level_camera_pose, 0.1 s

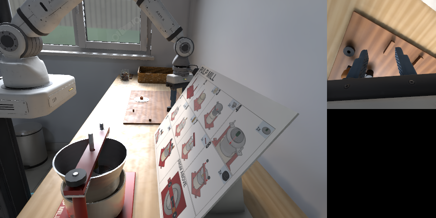R 76 254 740, -1 100 0, -77 0 -64, 48. Base. Camera 1202, 2 36 93, 100 -6 0
R519563435499600500423500436048 B500500500

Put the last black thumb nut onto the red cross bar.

R527567445500600501429501429048
